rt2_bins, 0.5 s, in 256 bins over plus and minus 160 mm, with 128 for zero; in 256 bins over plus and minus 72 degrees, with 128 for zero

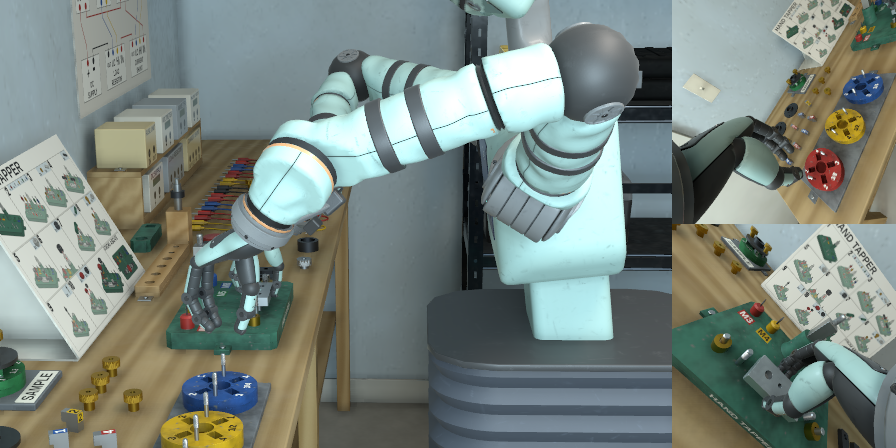R 450 -149 53, -1 1 -100, 100 1 -1, 31, tips 13 17 105, 20 60 106, 6 61 105. L 397 451 217, 0 0 -100, -94 34 0, 19, tips 13 -23 105, 20 -55 105, 5 -55 105. Base. Camera 197 1555 617, 7 -96 -26, -100 -7 -1

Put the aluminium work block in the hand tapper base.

0 128 128 118 128 128 128 203 128 128 128 128 128 128 128 128 128 128 128 128 128 128 128 194 128 128 128 128 128 128 128 128 128 128 128 128
